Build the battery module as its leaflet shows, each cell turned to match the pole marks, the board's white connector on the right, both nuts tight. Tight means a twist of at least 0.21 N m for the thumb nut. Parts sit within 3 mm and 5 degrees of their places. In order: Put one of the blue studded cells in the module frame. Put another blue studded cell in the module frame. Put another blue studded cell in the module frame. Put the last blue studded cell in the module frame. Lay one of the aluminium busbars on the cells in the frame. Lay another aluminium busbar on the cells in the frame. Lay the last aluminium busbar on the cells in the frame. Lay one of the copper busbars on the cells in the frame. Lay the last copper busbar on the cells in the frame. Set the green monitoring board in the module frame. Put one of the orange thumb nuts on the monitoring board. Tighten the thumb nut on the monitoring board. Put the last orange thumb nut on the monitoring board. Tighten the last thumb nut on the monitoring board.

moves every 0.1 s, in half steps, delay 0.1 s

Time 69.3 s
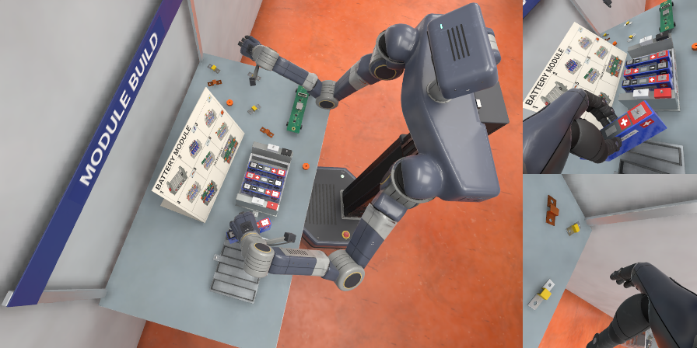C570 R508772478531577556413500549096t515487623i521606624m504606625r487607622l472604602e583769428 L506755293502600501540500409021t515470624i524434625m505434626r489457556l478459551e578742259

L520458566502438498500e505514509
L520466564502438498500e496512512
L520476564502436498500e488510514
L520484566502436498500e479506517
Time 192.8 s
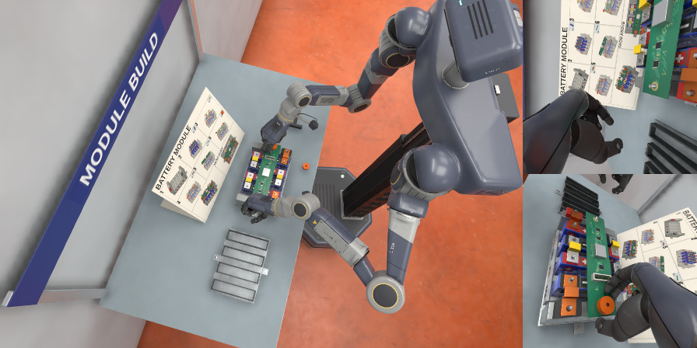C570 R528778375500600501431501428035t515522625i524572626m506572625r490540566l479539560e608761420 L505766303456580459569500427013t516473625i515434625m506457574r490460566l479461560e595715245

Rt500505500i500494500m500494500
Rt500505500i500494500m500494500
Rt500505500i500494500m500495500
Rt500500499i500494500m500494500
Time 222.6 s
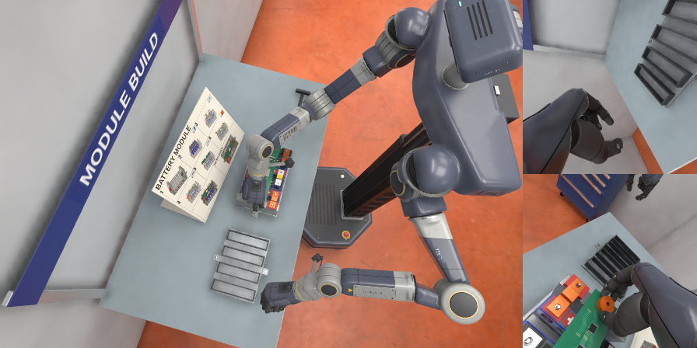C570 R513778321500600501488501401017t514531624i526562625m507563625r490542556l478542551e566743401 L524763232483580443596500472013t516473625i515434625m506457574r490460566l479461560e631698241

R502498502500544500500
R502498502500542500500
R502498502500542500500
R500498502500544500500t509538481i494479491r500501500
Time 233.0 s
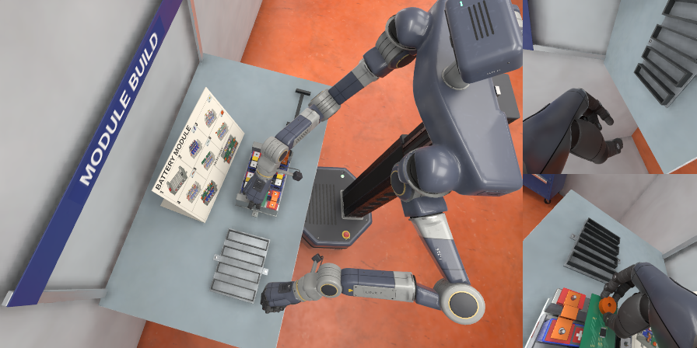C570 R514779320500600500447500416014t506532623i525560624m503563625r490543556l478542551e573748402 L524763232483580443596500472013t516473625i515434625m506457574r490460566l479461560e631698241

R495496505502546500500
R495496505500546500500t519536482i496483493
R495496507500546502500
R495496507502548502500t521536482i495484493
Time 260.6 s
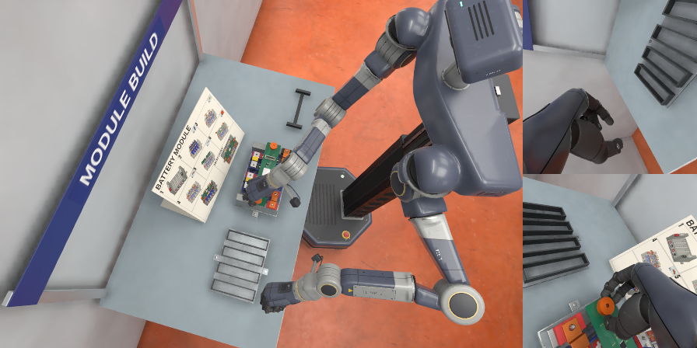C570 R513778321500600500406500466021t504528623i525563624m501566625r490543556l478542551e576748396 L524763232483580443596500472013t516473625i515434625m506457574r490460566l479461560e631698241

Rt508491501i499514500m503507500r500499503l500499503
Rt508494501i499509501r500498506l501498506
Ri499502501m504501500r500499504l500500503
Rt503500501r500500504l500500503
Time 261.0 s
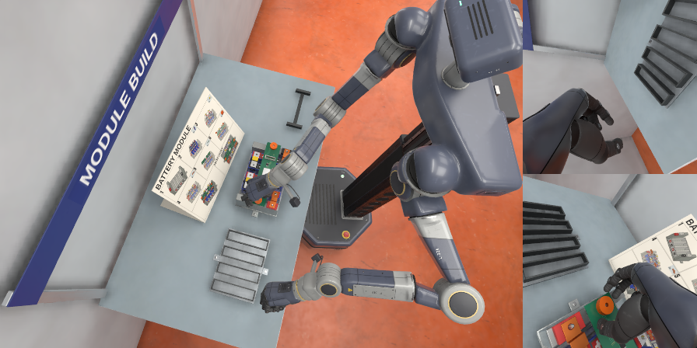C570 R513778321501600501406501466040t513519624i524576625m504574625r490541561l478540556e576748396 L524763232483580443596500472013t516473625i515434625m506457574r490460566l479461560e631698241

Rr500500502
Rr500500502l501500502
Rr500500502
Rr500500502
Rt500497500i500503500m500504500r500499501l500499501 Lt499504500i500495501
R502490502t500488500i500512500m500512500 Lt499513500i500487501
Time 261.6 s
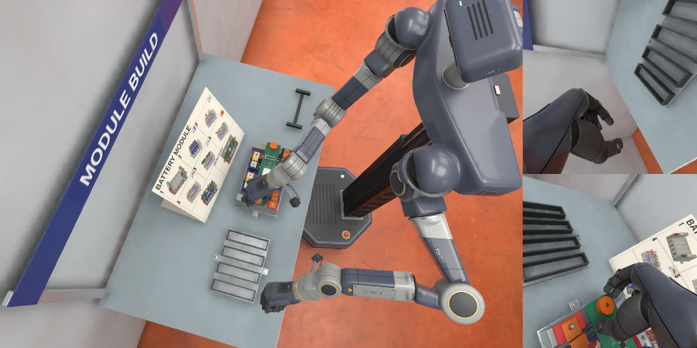C570 R513778321501600501406501466040t515519625i524574626m506574625r490541565l479540559e576748396 L524763232483580443596500472013t516473625i515434625m506457574r490460566l479461560e631698241

R503482505t500480500i500519500m500519500 Lt500520500i500480500
R506470513504498503500t500476499i500524499m500524499 Lt500525500i500476500
R512462526508496503500t501480498m500520500e490498509 Lt500524499i500478499
R521458546513492506500 Lt500519498i500482498
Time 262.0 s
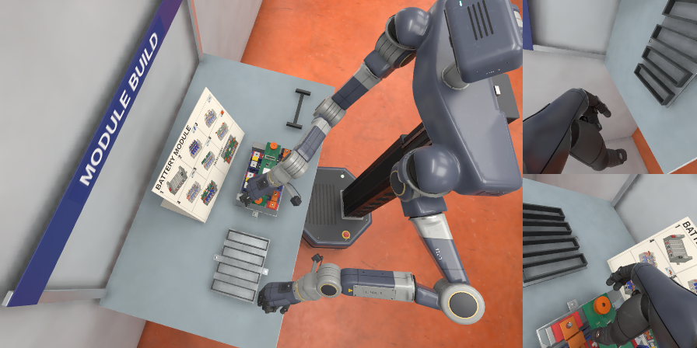C570 R513775322500600502406500465080t515500625i524595626m506594626r490540566l478539560e576748396 L524763232483580443596500472044t515493625i515412626m506457574r490460566l479461560e631698241

R527460567519488507500t500495499i500505499
R535464585525484510500
R541466596528482513500
R542468600528482515500
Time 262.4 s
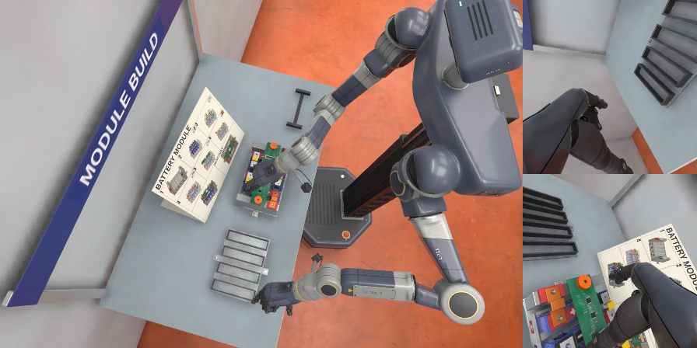C570 R518766336493599515410500457096t515488623i524606624m506606626r490540566l478539560e578751402 L524763232483580443596500472071t515512623i515396624m506457574r490460566l479461560e631698241

R542470602528482515500
R542472602530482515500
R542472600528484517500
R539474594526486516500
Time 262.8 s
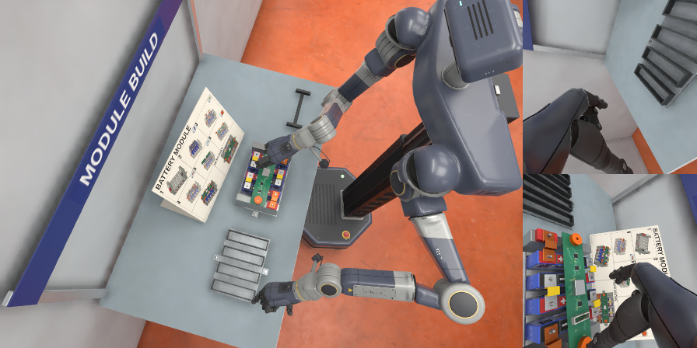C570 R528758361476591534417499444096t515488623i524606624m506606626r490540566l478539560e592758415 L524763232483580443596500472071t515512623i515396624m506457574r490460566l479461560e631698241

R533478580522486514500
R525484559516490511500
R516488539511494506500
R509494520506496503500
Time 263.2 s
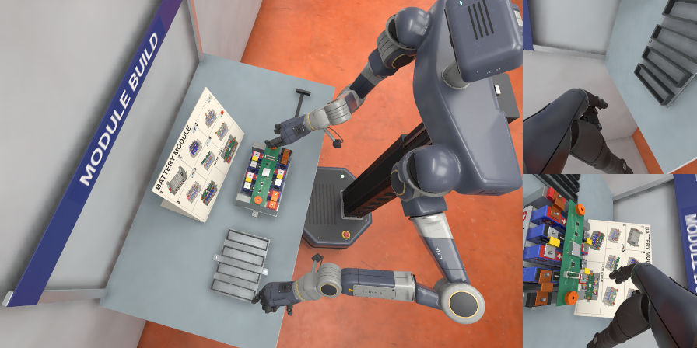C570 R534754377464583543423500437096t515488623i524606624m506606626r490540566l478539560e604761419 L524763232483580443596500472071t515512623i515396624m506457574r490460566l479461560e631698241

hold
hold
R502500502
hold
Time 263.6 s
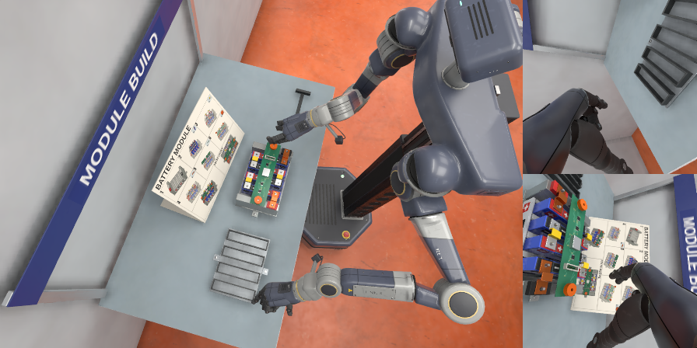C570 R534753378463582544423500436096t515488623i524606624m506606626r490540566l478539560e605761419 L524763232483580443596500472071t515512623i515396624m506457574r490460566l479461560e630698241

hold
hold
R501500504
hold
R504500503
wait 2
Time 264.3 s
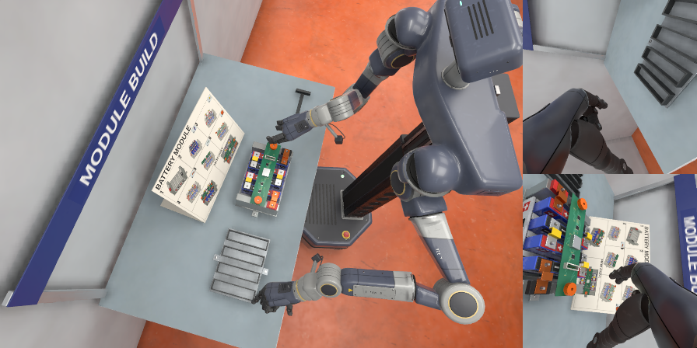C570 R534753378463582544423500436096t515488623i524606624m506606626r490540566l478539560e606761419 L524763232483580443596500472071t515512623i515396624m506457574r490460566l479461560e631698241

hold
hold
hold
hold
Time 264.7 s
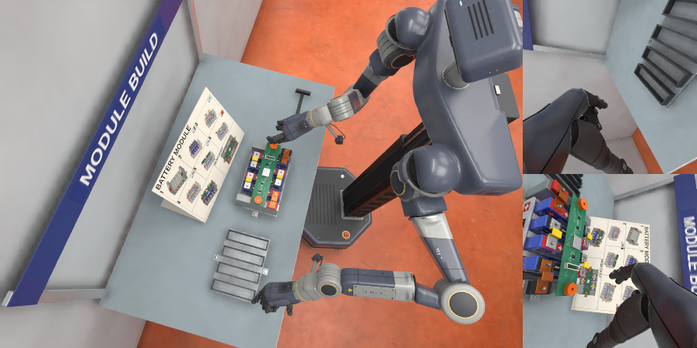C570 R534753378463582544423500436096t515488623i524606624m506606626r490540566l478539560e606761419 L524763232483580443596500472071t515512623i515396624m506457574r490460566l479461560e631698241

hold
hold
hold
hold
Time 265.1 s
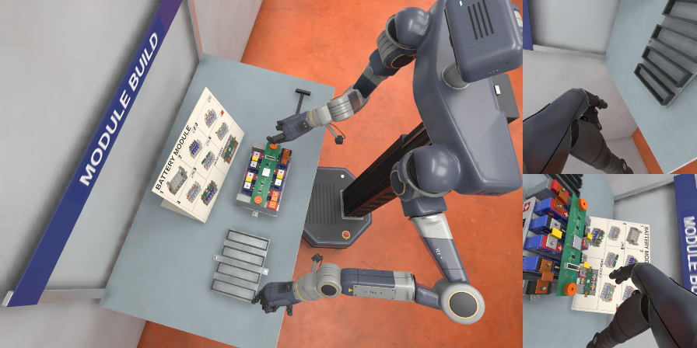C570 R534753378463582544423500436096t515488623i524606624m506606626r490540566l478539560e606761419 L524763232483580443596500472071t515512623i515396624m506457574r490460566l479461560e631698241

done
